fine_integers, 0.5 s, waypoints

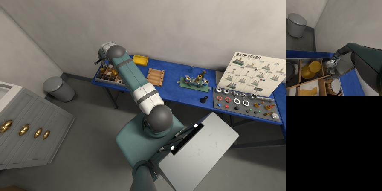R 803 -39 66, 0 0 -100, 100 -7 0, 28, tips 15 24 125, 22 67 126, 4 67 126. Base. Head -38 62. Camera -9 133 856, 37 -29 -88, -62 -79 0
80346,-3905,6634,23007,21388,5,2831,1536,2385,12452,2159,6723,12569,413,6708,12577,0,0,0,-6627,10832

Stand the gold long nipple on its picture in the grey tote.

80337,-3907,6560,23010,21395,0,4003,1528,1927,12435,2158,7483,12493,411,7432,12549,-2,0,1,-6646,10832
